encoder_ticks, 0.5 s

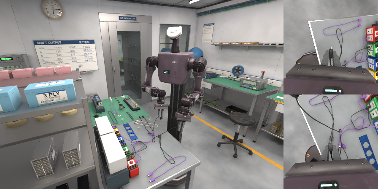R joints -3 17 -45 118 -28 -83 34, 339 21 173, 31 18 -93, 67 -74 7, 12. L joints -21 0 1 123 -5 -81 50, 416 221 173, 36 -1 -93, 66 -70 26, 12. Torso joints 922. Base. Camera 1269 470 790, -77 -53 -36, -56 83 -2
2010,2241,1539,3394,1729,1105,2434,12,1812,2050,2055,3443,1988,1131,2620,12,922,0,0,2048

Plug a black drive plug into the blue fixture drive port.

2012,2237,1539,3389,1729,1104,2433,0,1816,2044,2061,3439,1985,1130,2615,0,922,4,8,2034
